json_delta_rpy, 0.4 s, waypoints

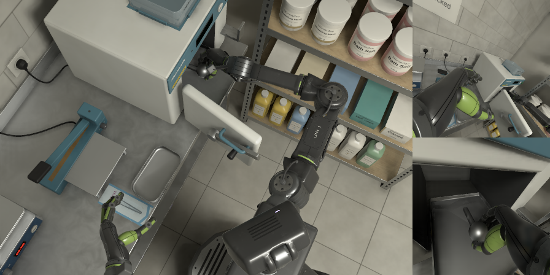R 485 -544 114, 33 24 -91, 71 -71 7, 42, tips 15 16 124, 21 75 125, 3 71 126, -12 66 122, -28 68 109. L 368 48 455, -10 -92 -38, -99 13 -6, 85, tips 15 4 124, 21 -96 126, 4 -97 125, -13 -98 122, -28 -98 106. Camera 116 164 1553, 16 -31 -94, -89 -46 1

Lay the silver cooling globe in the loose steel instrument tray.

{"right": {"position": {"x": -31.8, "y": 2.2, "z": 43.3}, "rotation": {"roll": 0.0, "pitch": -0.1, "yaw": 0.1}, "grip": 0.28, "thumb": {"thumb_x": 2.0, "thumb_y": 31.5, "thumb_z": -8.0}, "index": {"index_x": 0.1, "index_y": -19.5, "index_z": -4.5}, "middle": {"middle_x": 1.0, "middle_y": -11.5, "middle_z": -3.5}, "ring": {"ring_x": 0.0, "ring_y": -0.1, "ring_z": 0.0}, "little": {"little_x": 0.1, "little_y": -0.2, "little_z": 0.0}}, "left": {"position": {"x": 2.9, "y": -62.7, "z": -8.7}, "rotation": {"roll": 8.9, "pitch": -9.7, "yaw": -5.7}, "grip": 0.62, "thumb": {"thumb_x": 0.0, "thumb_y": -15.8, "thumb_z": 0.0}, "index": {"index_x": 0.0, "index_y": 9.3, "index_z": 0.0}, "middle": {"middle_x": 0.0, "middle_y": 8.3, "middle_z": 0.0}, "ring": {"ring_x": 0.0, "ring_y": 11.0, "ring_z": 0.0}, "little": {"little_x": 0.4, "little_y": 9.7, "little_z": 3.3}}}
